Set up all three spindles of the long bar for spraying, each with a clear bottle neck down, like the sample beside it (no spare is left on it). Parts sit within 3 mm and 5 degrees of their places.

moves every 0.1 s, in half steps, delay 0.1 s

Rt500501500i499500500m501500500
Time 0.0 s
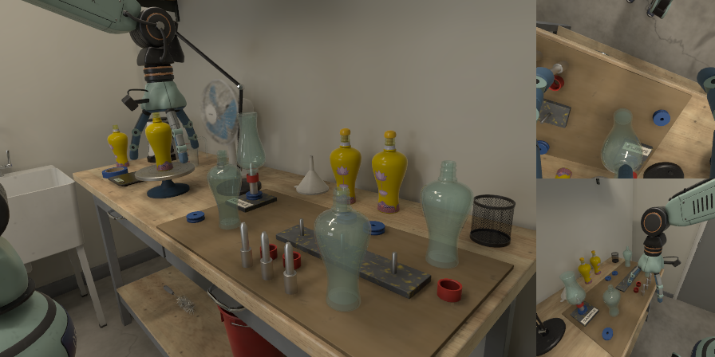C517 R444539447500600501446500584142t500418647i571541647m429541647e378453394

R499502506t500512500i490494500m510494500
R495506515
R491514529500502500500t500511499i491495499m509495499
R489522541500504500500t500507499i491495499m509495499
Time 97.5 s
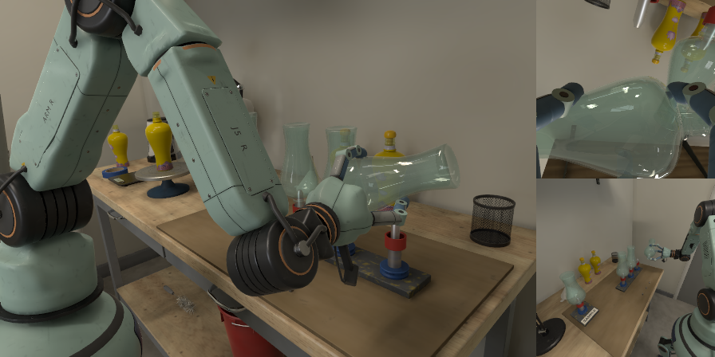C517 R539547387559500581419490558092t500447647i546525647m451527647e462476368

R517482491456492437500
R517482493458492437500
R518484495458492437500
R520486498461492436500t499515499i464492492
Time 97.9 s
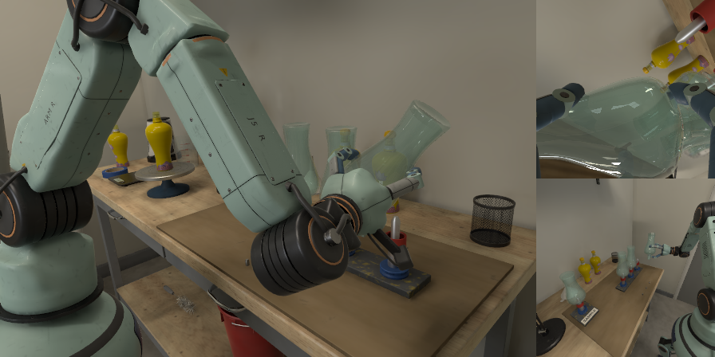C517 R543544385554500584425546548092t500448647i546526647m451528647e463478367

R518488503463494437500
R517492511469496449500i463493492
R515496519479496465500t499514499
R508498515489498480500t499513499m537483493
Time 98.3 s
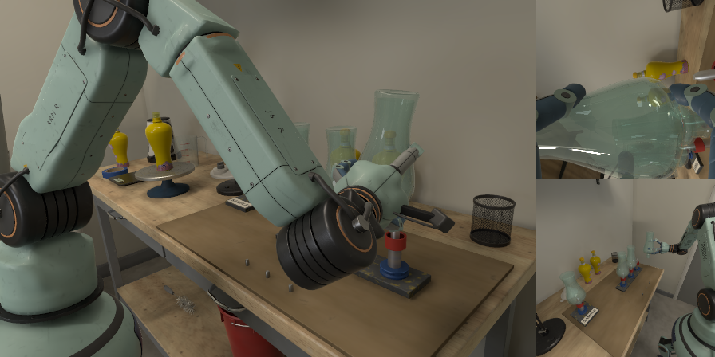C517 R547542387550500587448580530092t500449647i545528647m450529646e465479367

Rt499513499
Rt499512499m538483493
Rt499512499m538484493
Rt499512499
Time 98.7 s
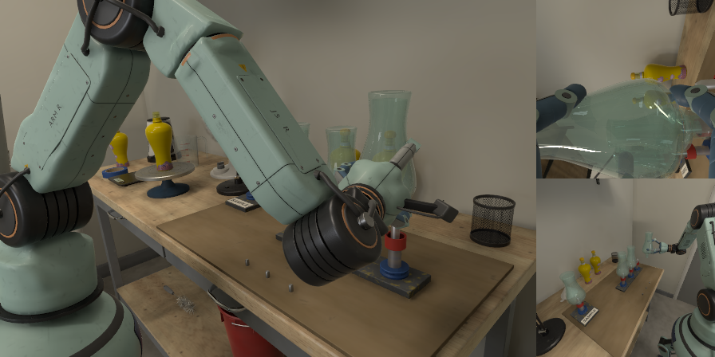C517 R547542388550500587450582529092t500449647i545528647m450529646e465479368

R500498500500498500500t499512499i464492492
R509500513t499511499
R522500538501500498500t499511499
R536500561501500496500t499511499
R545502574499500496500t499511499i464491492m539484493
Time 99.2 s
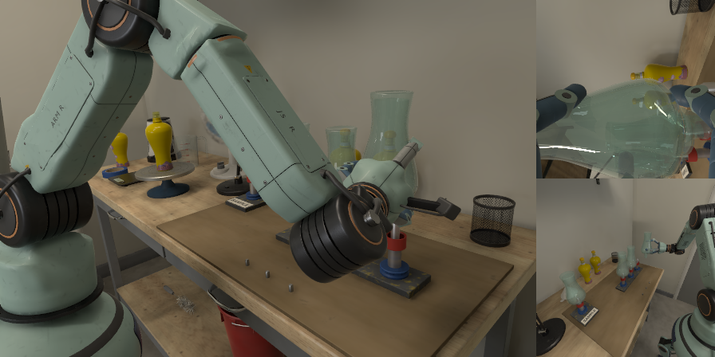C517 R550542393549499587451582528092t500449647i545529647m450530646e468480371

R539508566499500496500t499511499m539485492
R523514542t499511499
R511520518t499511499
R503524505t499510499
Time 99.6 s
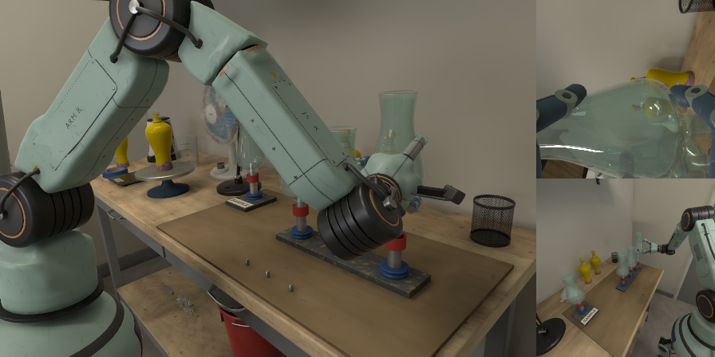C517 R557545405549499587453584528092t500450647i545529647m450530646e472483376

R500532500t499510499
R498540499t499510499i464491492m539485492
R500542500t499510499
R500540500t499510499
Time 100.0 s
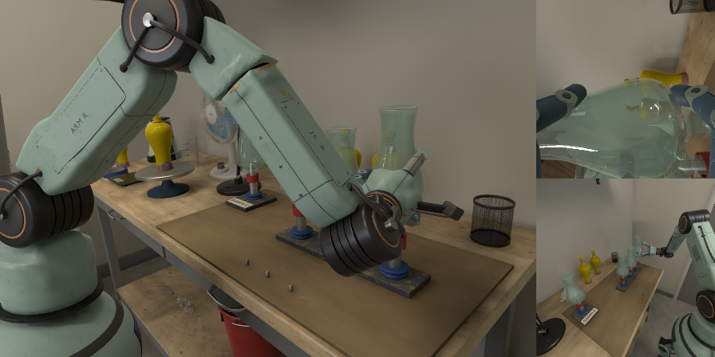C517 R557553405549498587453584528092t500450647i545529647m450530646e476488375

R500536500t499510499
R498534499t499510499
R498524499t499510499i465490492m539485492
Rt499510499m540486492
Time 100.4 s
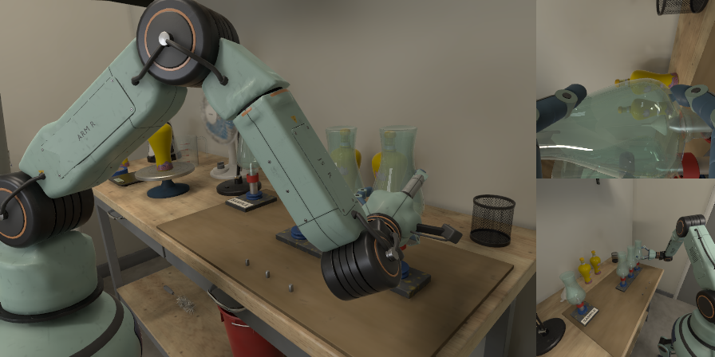C517 R557561405549499587453584528092t500450647i545529647m450531646e479493373

R499500502t499510499
Rt498510499
R500500500t498510499
Rt499507500i475489496m531489496
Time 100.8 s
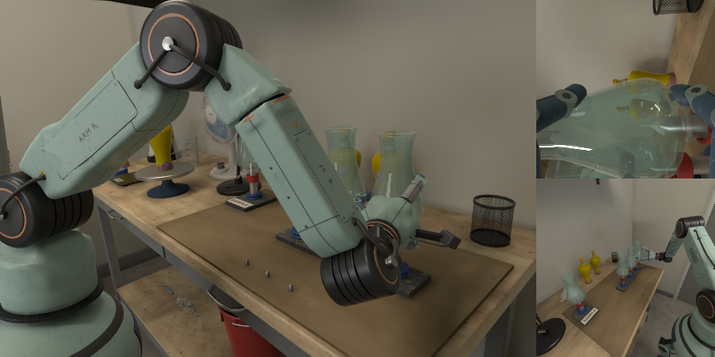C517 R557561405549499587453584528092t500450647i545528647m450531647e479493373

Rt500502500i491498500m511496500
Rt500499500i501501500m499501500
R500500500t500497500i502503500m497502500
Rt500495500i503503500m496502500
Rt500483499i513507500m487506500
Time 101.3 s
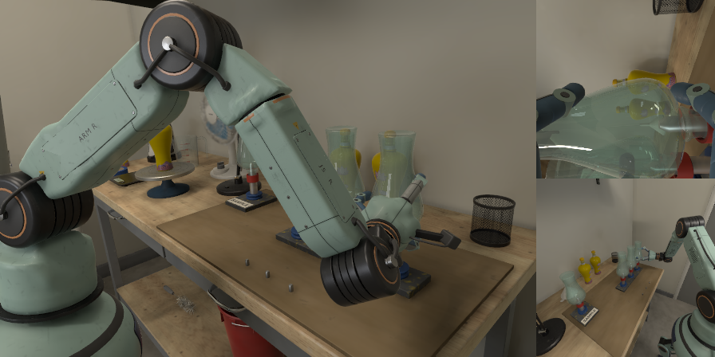C517 R557561405549499587453584528099t500446647i548530647m447532647e479493373

Ri512505500m489505500
Rt500490500i508503500m495502500
Rt500497500i502500499m502498500
hold
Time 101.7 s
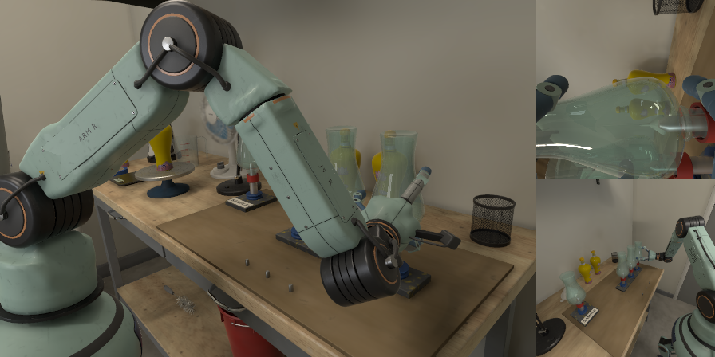C517 R557561405549498587453584528121t500432647i558534647m440535647e479493373

R499500498
R493500488i501500500
R487500475
R475500453
R462500432
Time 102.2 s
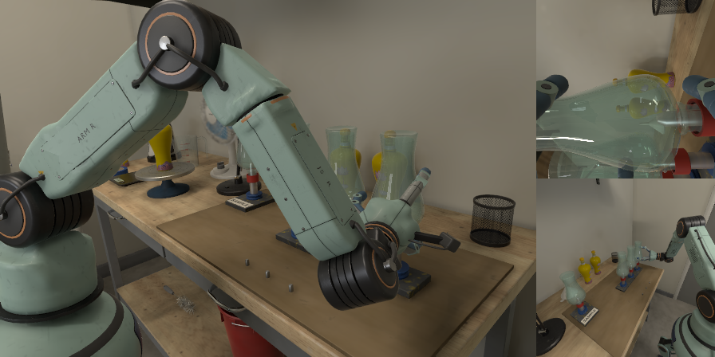C517 R555561402549498587453584528121t500432647i559534647m441534647e478492370

R454500417
R449500412
R451500414
R455500422
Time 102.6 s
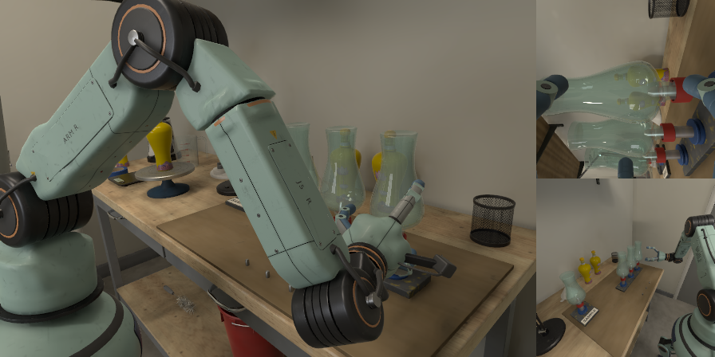C517 R545561384550499587453584528121t500432647i559534647m441534647e473491359

R465500437
R475500453
R487500475
hold
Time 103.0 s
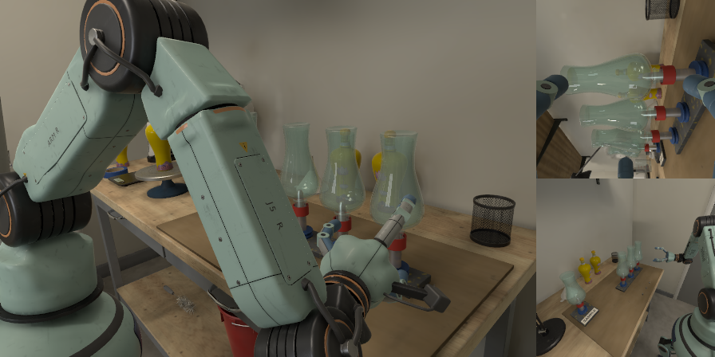C517 R538561371550498587453584528121t500432647i559534647m441534647e470492352

hold
hold
hold
hold
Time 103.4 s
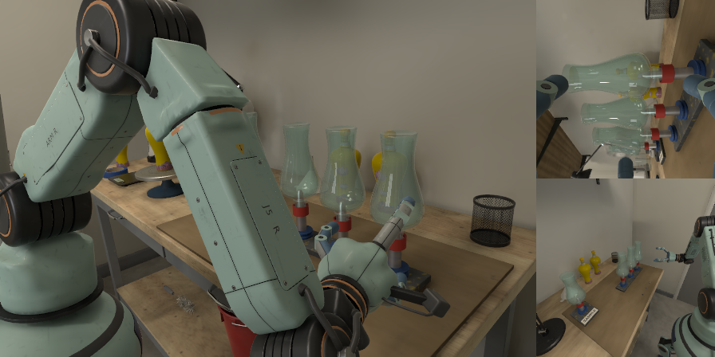C517 R537561371549499587453584528121t500432647i559534647m441534647e470492352

hold
hold
hold
hold
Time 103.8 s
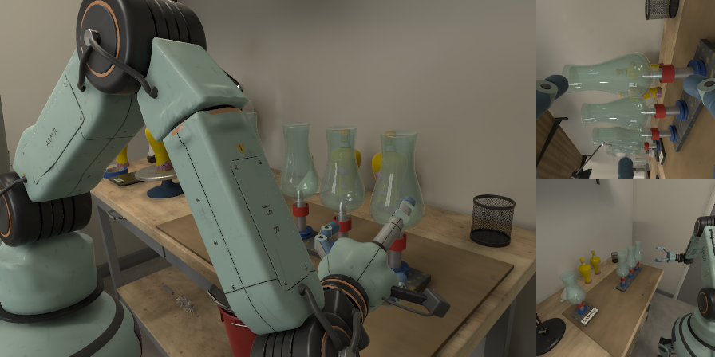C517 R538561371549499587453584528121t500432647i559534647m441534647e470492352

hold
hold
hold
hold
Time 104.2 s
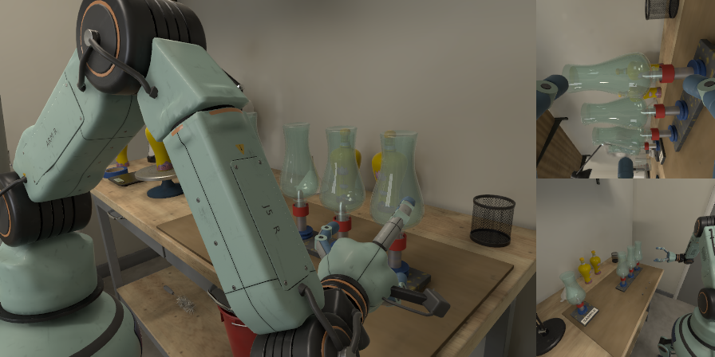C517 R538561371549499587453584528121t500432647i559534647m441534647e470492352

done
